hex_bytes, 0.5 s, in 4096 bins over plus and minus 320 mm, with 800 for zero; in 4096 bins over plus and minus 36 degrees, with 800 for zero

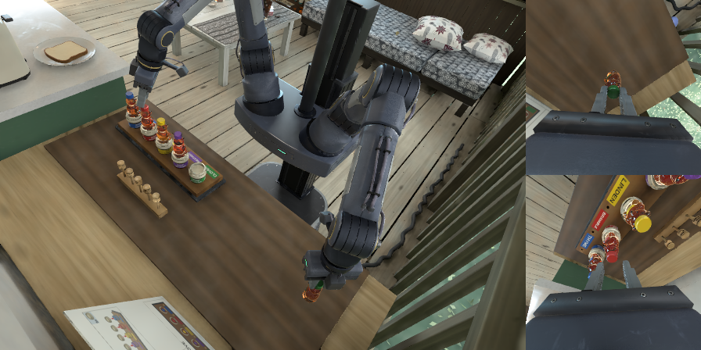R -279 599 772, -29 96 0, 0 0 -100, 34. L 223 687 278, 0 100 0, 100 0 6, 22. Base. Camera 1577, 10 75 65, 99 -13 0

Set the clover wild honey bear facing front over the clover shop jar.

7DE8837987EAB7A723B079EB651678804808CC7DBB800800800
